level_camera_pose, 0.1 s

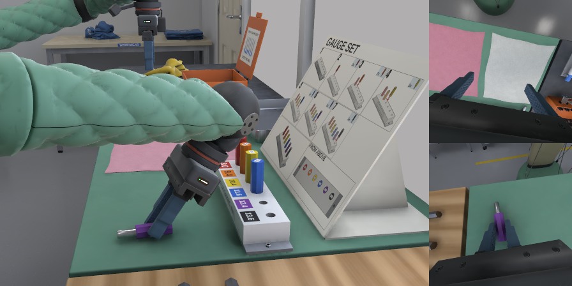R -91 343 652, -55 82 -16, -29 0 96, 20. L -170 182 1252, 0 100 0, -10 0 100, 110. Base. Camera 362, 0 31 95, 100 0 0
R477586413445582484471500596020 L457546563500600500490500600110 B500500500

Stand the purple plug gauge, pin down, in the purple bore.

R478584413446583484471500596000
